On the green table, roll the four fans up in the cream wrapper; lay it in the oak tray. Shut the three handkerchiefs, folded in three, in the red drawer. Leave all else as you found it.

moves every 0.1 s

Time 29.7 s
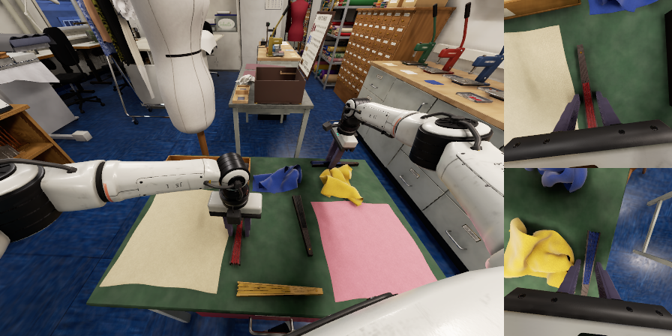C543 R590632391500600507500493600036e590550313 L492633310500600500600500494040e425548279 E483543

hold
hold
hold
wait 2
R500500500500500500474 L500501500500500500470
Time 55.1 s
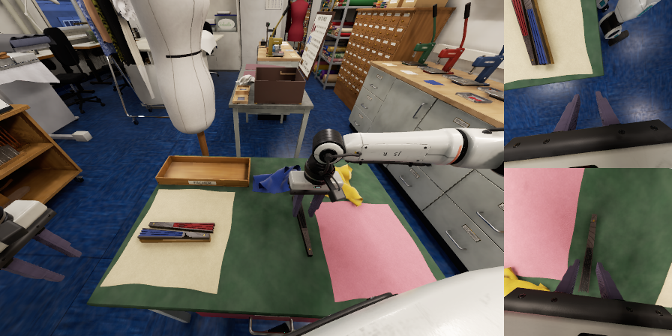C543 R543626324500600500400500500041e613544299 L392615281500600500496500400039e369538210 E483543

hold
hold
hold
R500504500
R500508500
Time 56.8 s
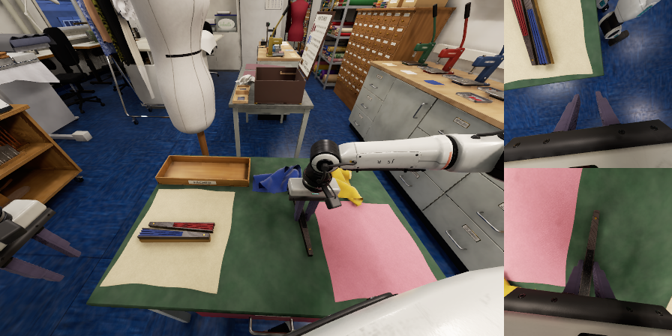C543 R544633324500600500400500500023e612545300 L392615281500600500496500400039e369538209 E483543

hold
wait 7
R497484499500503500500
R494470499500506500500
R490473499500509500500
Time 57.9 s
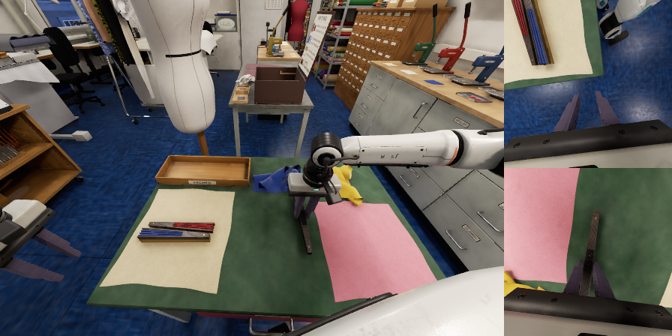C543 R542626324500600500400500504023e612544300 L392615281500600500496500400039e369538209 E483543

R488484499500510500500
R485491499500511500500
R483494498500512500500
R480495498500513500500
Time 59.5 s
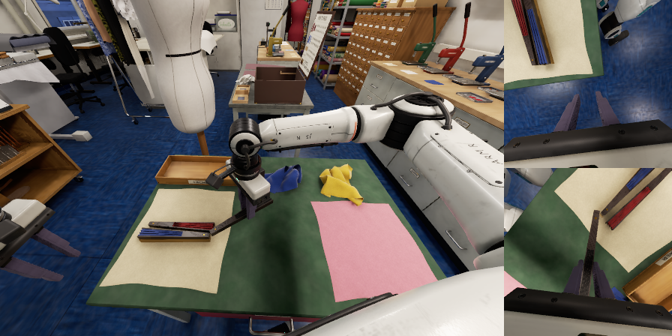C543 R497618319501600500446501584023e571541318 L392614281500600500496500400039e369538209 E483543

R465498497501516501500
R466499497501516501500
R466499497500516501500
R467499498500514501500
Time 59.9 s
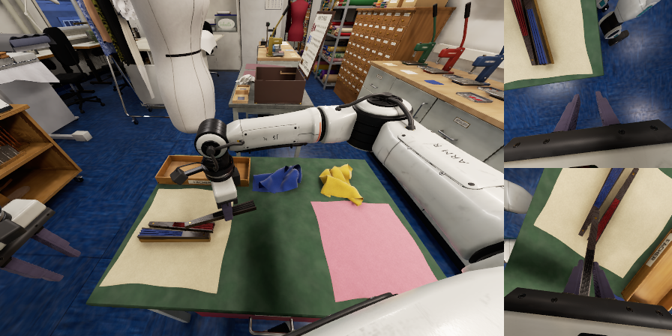C543 R481617317500600500469500595023e556542319 L392614281500600500496500400039e369538209 E483543

R468500498500513500500
R470500497501512500500
R470500497501511501500
R472500498501509501500
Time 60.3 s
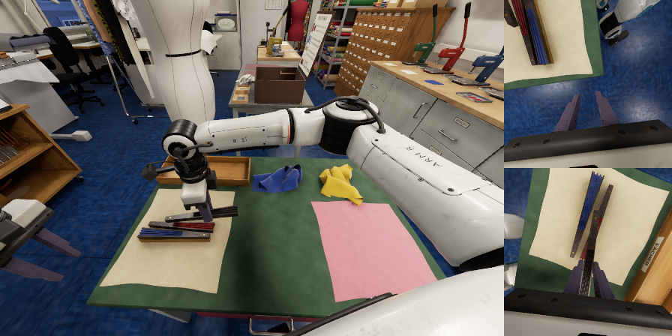C543 R468617316501600500487500599023e542543316 L392614281500600500496500400039e369538209 E483543

R473500499500508501500
R472503499500507501500
R471507498500507501500
R473510498501506500500
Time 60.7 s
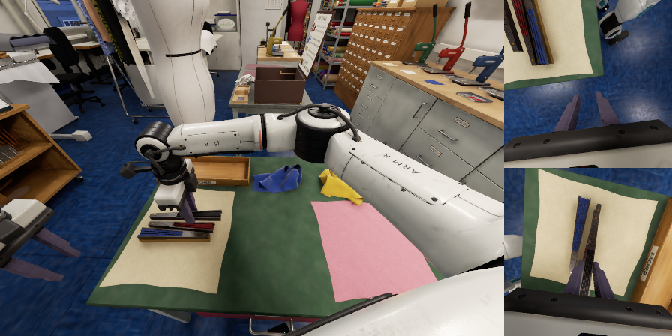C543 R455619315500600499499501600023e530544312 L392614281500600500496500400039e369538209 E483543

R478512499501504500500
R487512500
R494511500500501501500
R498512500
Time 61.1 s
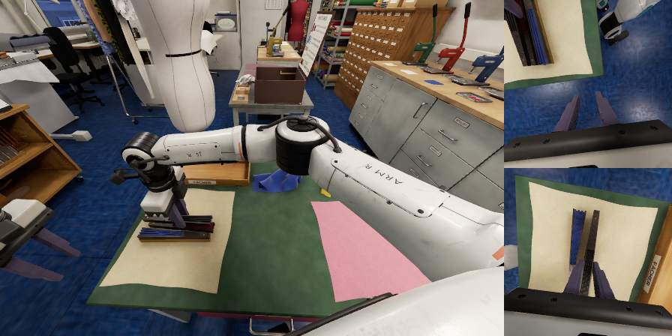C543 R449624315500600500503500600023e523547308 L392614281500600500496500400039e369538209 E483543

R500512500
R500510500
R500508500
hold
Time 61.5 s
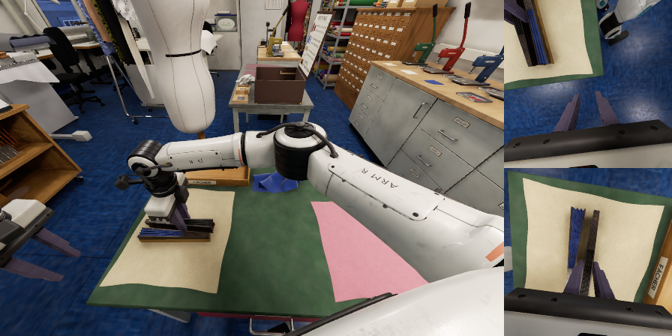C543 R449628315500600500503500600023e523550308 L392614281500600500496500400039e369538209 E483543

hold
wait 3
R500502499500500500510
R500502500500500500504
R500502500500500500507
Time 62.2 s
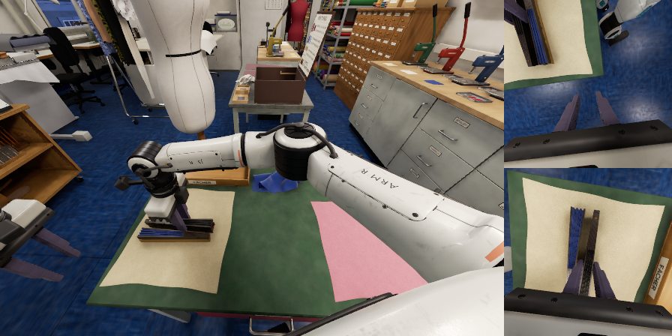C543 R449629315500600500503500600033e523550308 L392614281500600500496500400039e369538209 E483543

R500500500
R500497499
R500492500500500500504
R499488500500500500506
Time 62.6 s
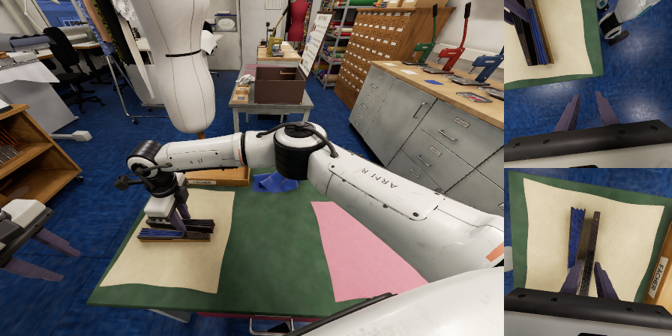C543 R449627315500600500503500600031e523549308 L392614281500600500496500400039e369538209 E483543

R499488499
R498491498500500500516
R497495497500499500500
R495498494500499500521
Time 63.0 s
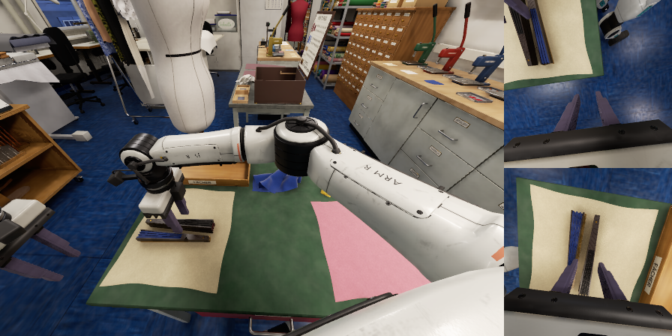C543 R448623314500600500503500600049e522547308 L392614281500600500496500400039e369538209 E483543

R494499492500498500500
R494499492500498500509
R496500494
R497501496500499500500
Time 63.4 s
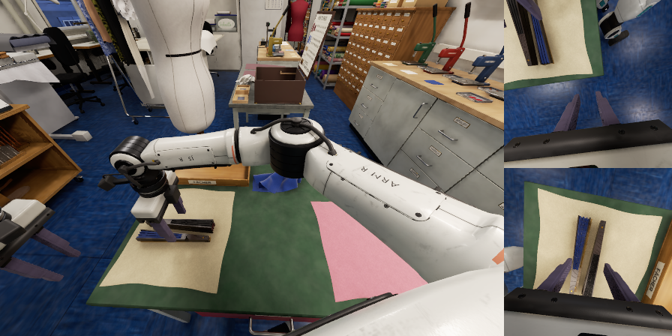C543 R445623311500600500501500600078e520547307 L392614281500600500496500400039e369538209 E483543

R498506498
R498511499
R499515500
R500516500
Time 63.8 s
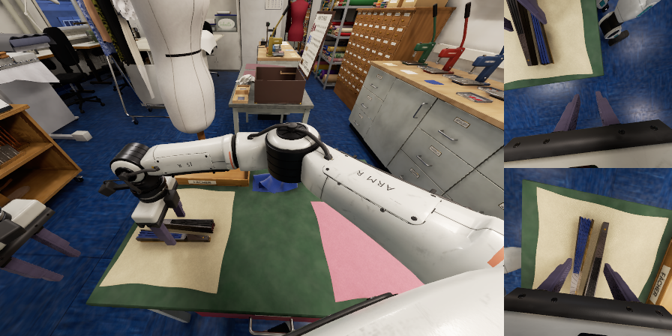C543 R445627310500600500500500600078e519549306 L392614281500600500496500400039e369538209 E483543

R500516500
R499513500
R499507500
R500502500
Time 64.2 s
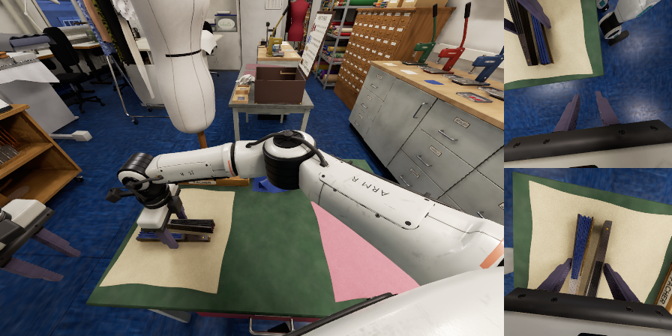C543 R444633310500600500500500600078e518552305 L392614281500600500496500400039e369538209 E483543

hold
hold
R500500500500500500495
hold
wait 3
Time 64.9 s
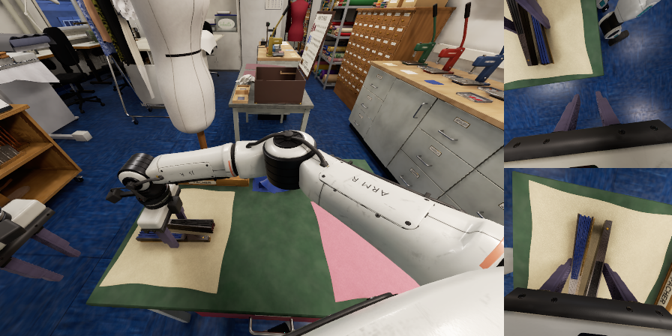C543 R445633310500600500500500600073e518552305 L392614281500600500496500400039e369538209 E483543

hold
R500500500500500500493
hold
R500500500500500500491
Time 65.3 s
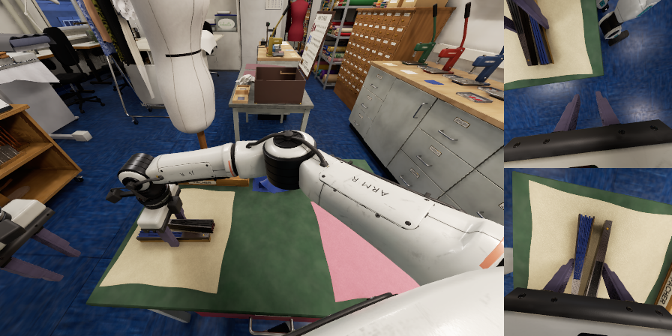C543 R445633310500600500500500600058e518552305 L392614281500600500496500400039e369538209 E483543

hold
R500500500500500500492
hold
R500500500500500500493
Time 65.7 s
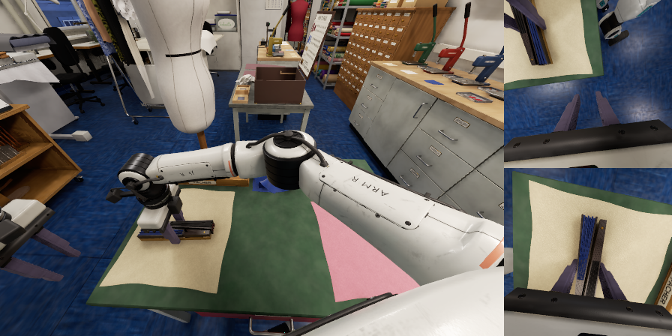C543 R445633310500600500500500600044e518552305 L392614281500600500496500400039e369538209 E483543

hold
R500500500500500500496
hold
hold
hold
R500500500500500500506
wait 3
R500500500500500500510
hold
R500500500500500500509
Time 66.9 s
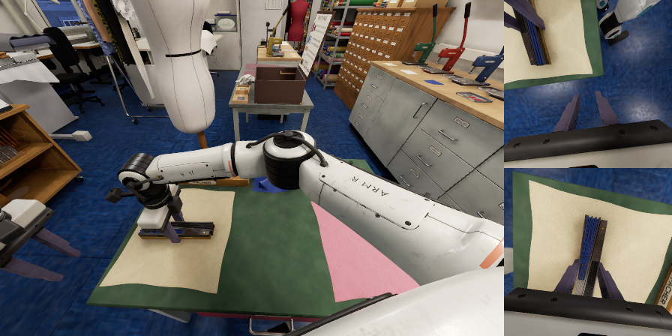C543 R445633310500600500500500600044e518552305 L392614281500600500496500400039e369538209 E483543

hold
hold
hold
R500499500
R500498500
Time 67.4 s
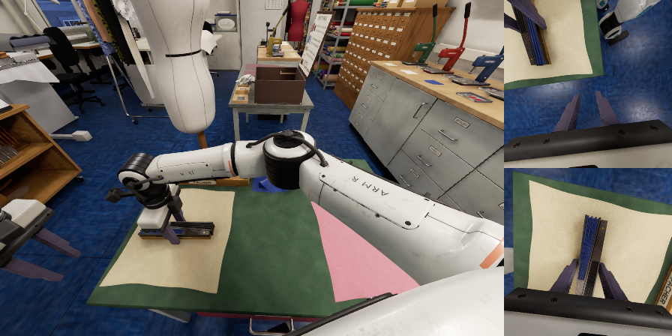C543 R445632310500600500500500600052e518552305 L392614281500600500496500400039e369538209 E483543

R500492500500501500500 L501500500
R501483499500502500500
R502478498500502500503 L501500500
R502478498500503500500 L501500500
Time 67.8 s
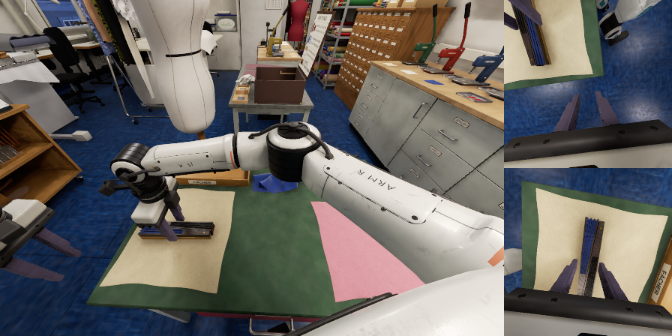C543 R445625310500600500502500600052e519549306 L393614281500600500496500400039e369538210 E483543

R503484496 L503501500
R505493493 L506502500
R510499488500500499495 L510503500e500497503
R516500482 L515504500e501495507
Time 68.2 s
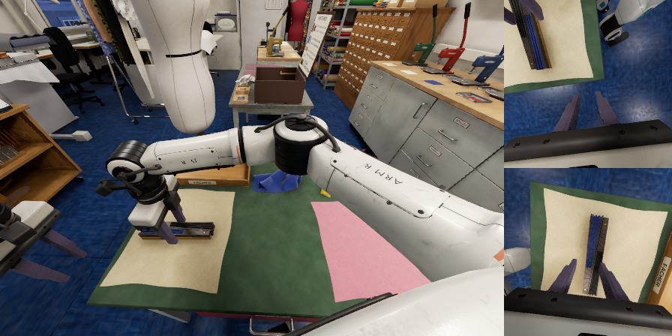C543 R449622305500600501504499600054e522546308 L396616281500600500496500400039e369538211 E483543

R520500476500500500490 L521506500e501499510
R523501473 L525508500e501500511
R524501471499500500496 L525510501500500500497e502500515
R524501471 L524510501500499500497
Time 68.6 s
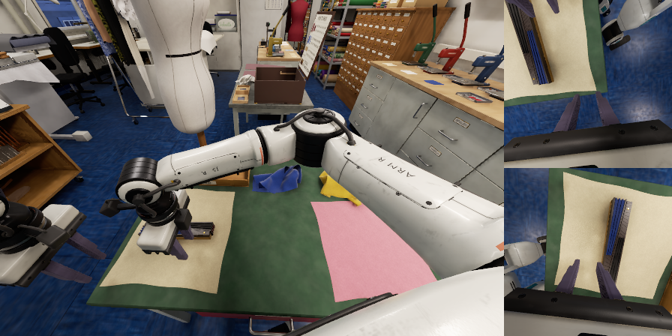C543 R459623293499600501504499600041e530546312 L407620281499600500496500400039e370537216 E483543

R520501474499500499497 L522510500
R516502478 L518510501
R512504483 L513511502
R508507487 L510512502
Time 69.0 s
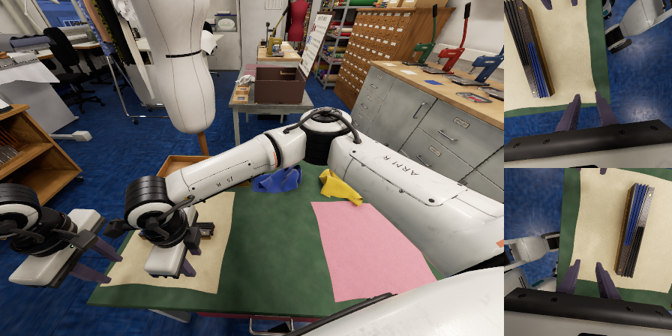C543 R465624285500600500504500600038e533546313 L414625282499600500497500400036e371539222 E483543

R506510489500500500497e498502499 L508512502
R505513490 L506512502
R504514492 L505512501
R503512493 L504510501
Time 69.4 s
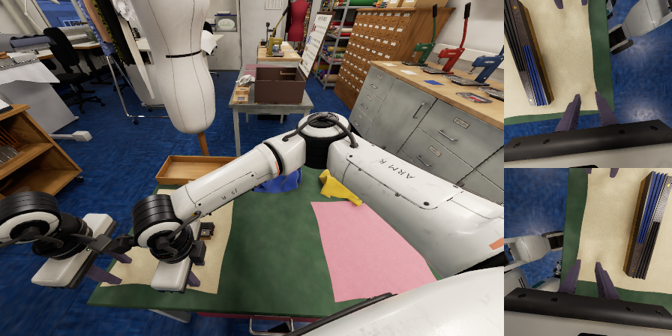C543 R467629281500600501504499600035e533548313 L417629282500600500497500400036e372541226 E483543

R502508495 L503506501
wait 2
L500500500
hold
R500501501 L500501500
R500504501 L500504500
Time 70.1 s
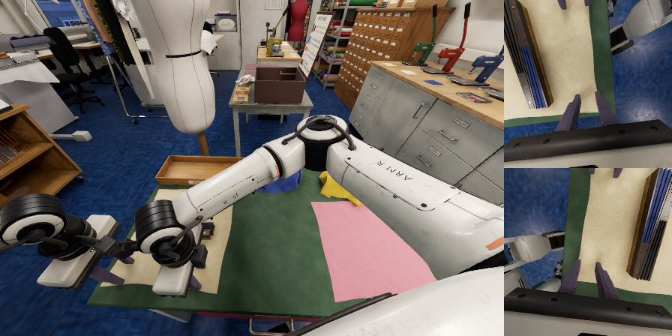C543 R468631280500600500504500600035e533549313 L417631283500600500497500400036e372541227 E483543

R500506500 L500506500
R500506500 L500506500
R500504500 L500504500
hold
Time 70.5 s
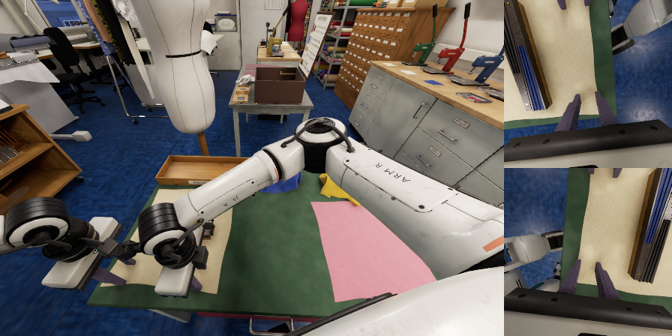C543 R468633280500600500504500600035e533550313 L417633283500600500497500400036e372542227 E483543

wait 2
R500501500
R500502500 L500501500
hold
R500502500500500500497
R500503500 L500502500
hold
R500502500500500500496 L500501500500500499497
L500502500500500499496
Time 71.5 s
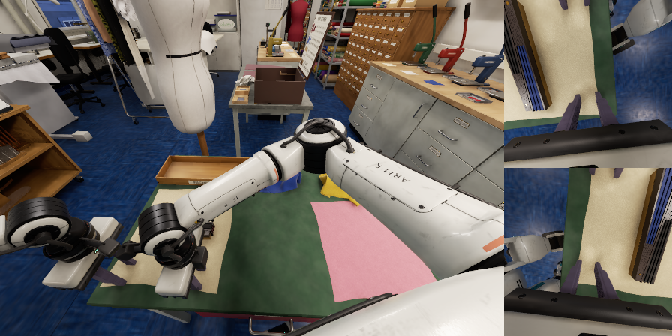C543 R467634280500600500504500600031e533551313 L417634283500600500497500400036e372542227 E483543

R500503501500500500503 L500502500500500500508
hold
R500502501
hold
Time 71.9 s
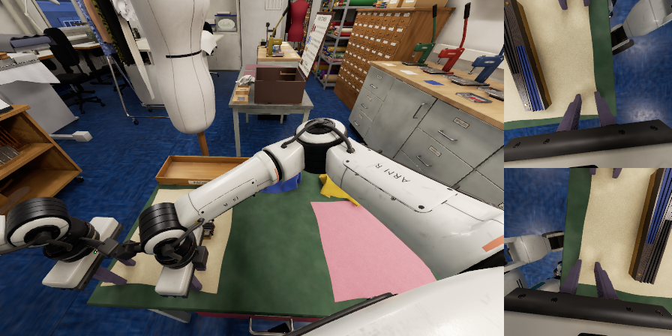C543 R467634280500600500504500600031e533551313 L417634283500600500497500400032e372542227 E483543

hold
hold
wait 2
R500502501501500499492 L500501500501500500492
R500503502 L500501501
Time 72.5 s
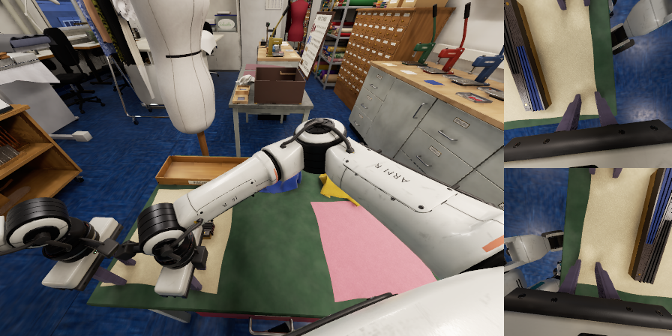C543 R467633280501600500503500600034e533550313 L417634283500600500497500400034e372542227 E483543

R500503502500500500490 L500502502500500500490
R500502504 L500502504
R501502505501501500490 L500502505
R501502505501501500490 L500501504501500499490
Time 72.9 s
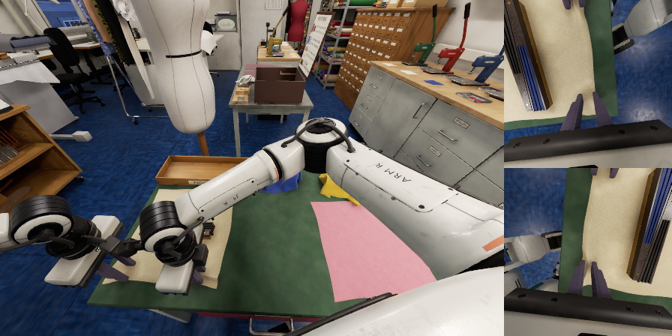C543 R467633281500600500504500600015e533550313 L417634284500600500497500400016e372542228 E483543

R501503504500500500492 L500501504501500500490
R501503505 L499502505500500500493
R501503504500500499495 L499501505500500500493
hold
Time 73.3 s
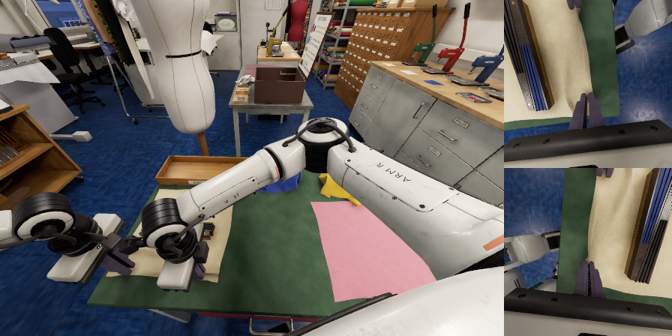C543 R467634282500600500504500600002e534550314 L417634285500600499497499400006e373543229 E483543

R501503503 L499501503501500500495
L499502503
hold
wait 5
L500498501
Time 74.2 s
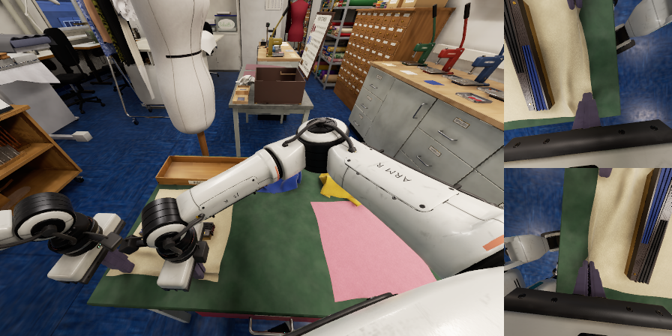C543 R467634282500600500503500600002e534550314 L417633285500600500497500400000e373543229 E483543

L500496502501500500507
L499495502
L500494501500500500512
L500495501
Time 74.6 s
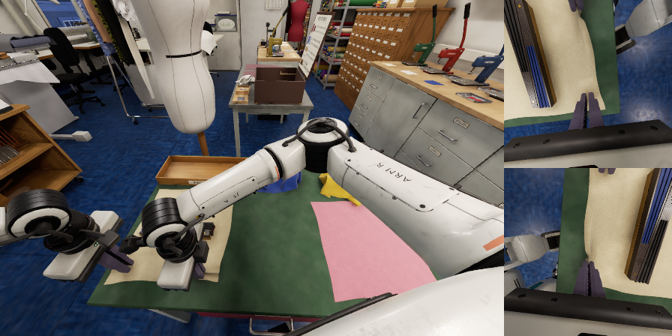C543 R467633282500600500503500600002e534550314 L417631286500600500497500400012e373542229 E483543

L500497501500500500524
L500498502
L500499502500500500512
L500499502
